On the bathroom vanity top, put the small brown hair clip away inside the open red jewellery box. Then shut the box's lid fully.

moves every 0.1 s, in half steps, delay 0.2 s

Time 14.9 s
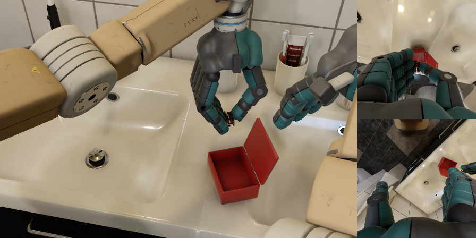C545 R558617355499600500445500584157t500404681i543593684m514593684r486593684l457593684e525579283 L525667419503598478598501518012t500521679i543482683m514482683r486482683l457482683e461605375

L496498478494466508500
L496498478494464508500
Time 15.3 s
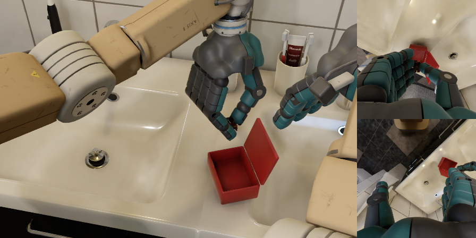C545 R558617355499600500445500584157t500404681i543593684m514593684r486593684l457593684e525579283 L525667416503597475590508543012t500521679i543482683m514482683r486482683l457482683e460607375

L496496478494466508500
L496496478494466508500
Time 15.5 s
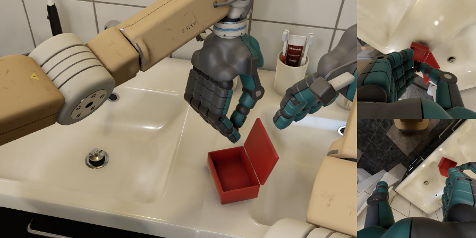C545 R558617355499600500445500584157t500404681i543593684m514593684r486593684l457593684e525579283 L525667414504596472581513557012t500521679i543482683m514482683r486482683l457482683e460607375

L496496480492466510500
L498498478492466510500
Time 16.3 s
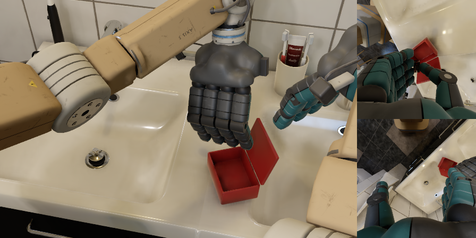C545 R558617355499600500445500584157t500404681i543593684m514593684r486593684l457593684e525579283 L525668408505594466542529586012t500521679i543482683m514482683r486482683l457482683e459610374

L498498480494470510500
L496496482494474508500
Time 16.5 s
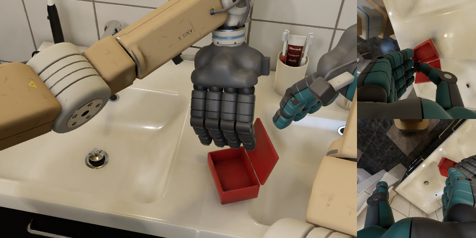C545 R558617355499600500445500584157t500404681i543593684m514593684r486593684l457593684e525579283 L525668406505593464529534590012t500521679i543482683m514482683r486482683l457482683e459610374

L496496484496480508500
L496496488498490504500
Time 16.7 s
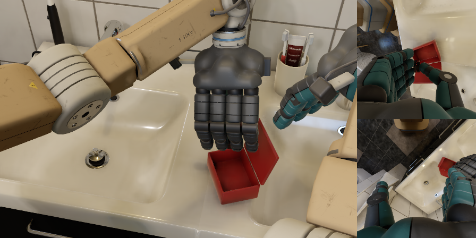C545 R558617355499600500445500584157t500404681i543593684m514593684r486593684l457593684e525579283 L525669405506592462518536591012t500521679i543482683m514482683r486482683l457482683e458612374

hold
hold
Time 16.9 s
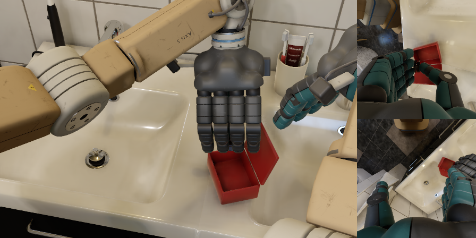C545 R558617355499600500445500584157t500404681i543593684m514593684r486593684l457593684e525579283 L525669404506592461511538592012t500521679i543482683m514482683r486482683l457482683e458612373

L496494494500500500500
hold
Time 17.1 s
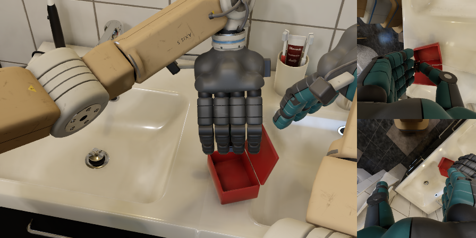C545 R558617355499600500445500584157t500404681i543593684m514593684r486593684l457593684e525579283 L525669404506592461511538592012t500521679i543482683m514482683r486482683l457482683e458612373

L498498496506506498500
L502504496514512498500
L502520494516512498500
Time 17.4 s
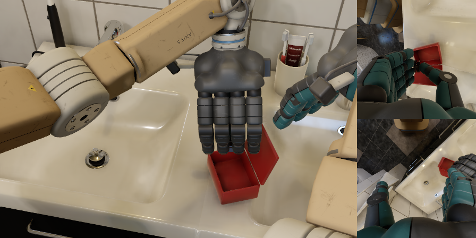C545 R558617355499600500445500584157t500404681i543593684m514593684r486593684l457593684e525579283 L525669404506592461511538592012t500521679i543482683m514482683r486482683l457482683e458612373

L502536494512510498500
L500550494506506500500
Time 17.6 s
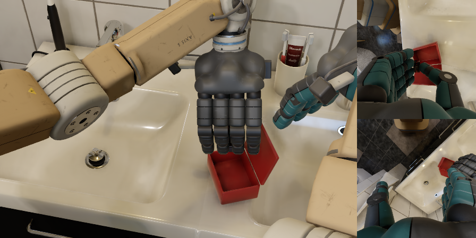C545 R558617355499600500445500584157t500404681i543593684m514593684r486593684l457593684e525579283 L526671404505595468517531594012t500521679i543482683m514482683r486482683l457482683e458615372

L500552494
L498544496
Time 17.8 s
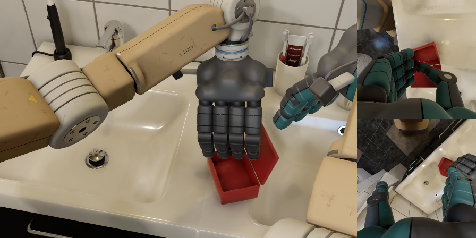C545 R558617355499600500445500584157t500404681i543593684m514593684r486593684l457593684e525579283 L526676404504595470520529594012t500521679i543482683m514482683r486482683l457482683e459616370

L496532494
L496522494
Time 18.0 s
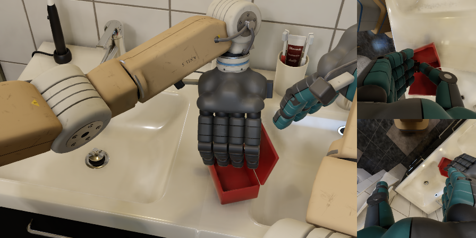C545 R558617355499600500445500584157t500404681i543593684m514593684r486593684l457593684e525579283 L526682404504595470520529594012t500521679i543482683m514482683r486482683l457482683e460617369

L494514494
L496504494
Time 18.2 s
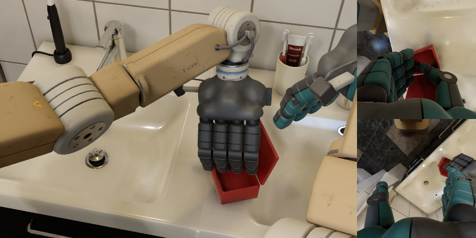C545 R558617355499600500445500584157t500404681i543593684m514593684r486593684l457593684e525579283 L526686404504595470520529594012t500521679i543482683m514482683r486482683l457482683e460617369

hold
hold
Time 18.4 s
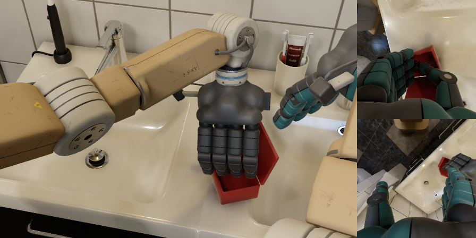C545 R558617355499600500445500584157t500404681i543593684m514593684r486593684l457593684e525579283 L526687404504595470520529594012t500521679i543482683m514482683r486482683l457482683e460617369

hold
hold
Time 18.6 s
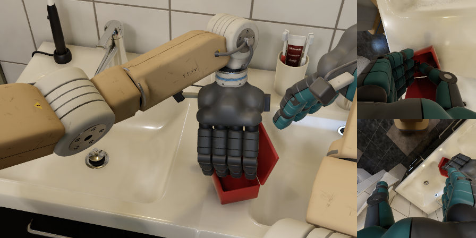C545 R558617355499600500445500584157t500404681i543593684m514593684r486593684l457593684e525579283 L526688404504595470520529594012t500521679i543482683m514482683r486482683l457482683e460617369

hold
hold
L496494494
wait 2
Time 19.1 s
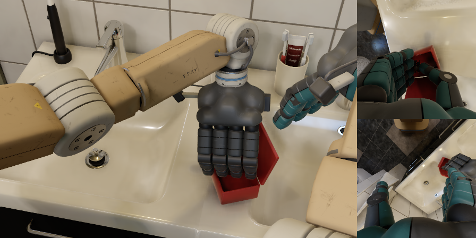C545 R558617355499600500445500584157t500404681i543593684m514593684r486593684l457593684e525579283 L526688404504595470520529594012t500521679i543482683m514482683r486482683l457482683e460617369

hold
Lt500494498i500503499m500504498r500504498l500503499
Lt500501500i500501500m500501500r500501500l500501500
Li500499500m500499500r500499500l500499500
